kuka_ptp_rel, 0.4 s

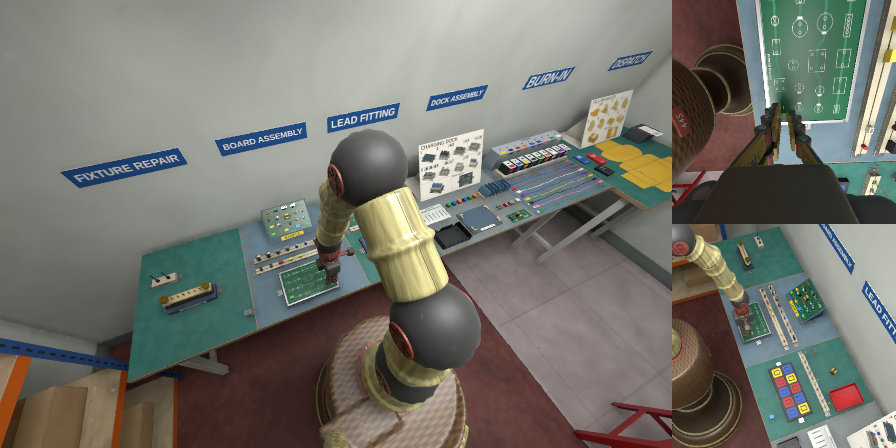R joints -1 8 40 116 -1 15 -84, 411 7 864, 0 -1 -100, 100 -6 0, 10. Torso joints 257. Base. Camera 43 159 1742, 55 -26 -79, -43 -90 0

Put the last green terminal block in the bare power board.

PTP_REL {A1 -0.15, A2 0.22, A3 0.73, A4 0.33, A5 -0.07, A6 -1.29, A7 0.23}
GRIP(6.8)
